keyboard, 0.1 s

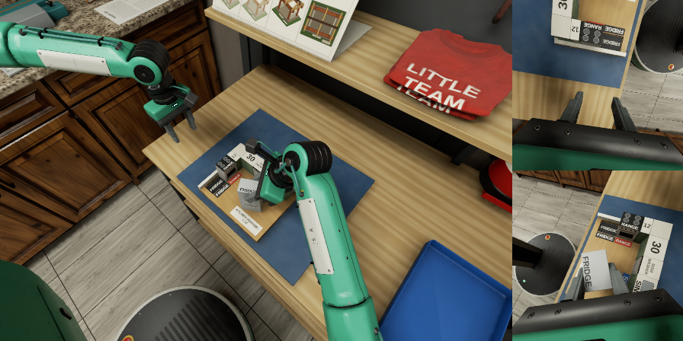R -39 564 292, -56 82 13, 23 0 97, 38. L -228 520 456, 6 100 -5, -68 0 -73, 50. Base. Camera 691, -4 85 53, 100 5 0

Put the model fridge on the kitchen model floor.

R> z14
